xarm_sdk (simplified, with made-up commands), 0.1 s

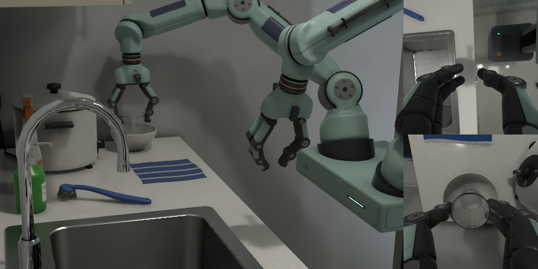R 662 -476 1016, -1 0 -100, 100 0 -1, 69, tips 0 -47 176, 15 43 178, -15 45 178. L 481 262 1088, 9 -27 -96, -100 -2 -8, 28, tips 0 26 177, 15 -25 178, -15 -25 178. Camera 1055 1606 1544, -28 -92 -27, -96 29 1
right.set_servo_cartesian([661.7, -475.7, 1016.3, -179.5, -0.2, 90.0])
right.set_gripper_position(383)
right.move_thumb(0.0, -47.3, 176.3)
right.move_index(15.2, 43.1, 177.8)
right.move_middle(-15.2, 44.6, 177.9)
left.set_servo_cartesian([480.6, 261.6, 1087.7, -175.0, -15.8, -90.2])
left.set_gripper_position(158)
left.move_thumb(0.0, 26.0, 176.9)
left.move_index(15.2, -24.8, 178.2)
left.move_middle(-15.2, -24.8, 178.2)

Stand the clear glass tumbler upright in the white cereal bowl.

right.set_servo_cartesian([660.8, -475.7, 1007.2, -179.7, -0.2, 90.0])
right.set_gripper_position(300)
right.move_thumb(0.0, -31.8, 173.6)
right.move_index(15.2, 30.2, 175.8)
right.move_middle(-15.2, 31.7, 176.0)
left.set_servo_cartesian([480.3, 261.9, 1087.7, -175.0, -15.8, -90.2])
left.set_gripper_position(156)
left.move_thumb(0.0, 25.9, 176.9)
left.move_index(15.2, -24.4, 177.4)
left.move_middle(-15.2, -24.5, 177.4)
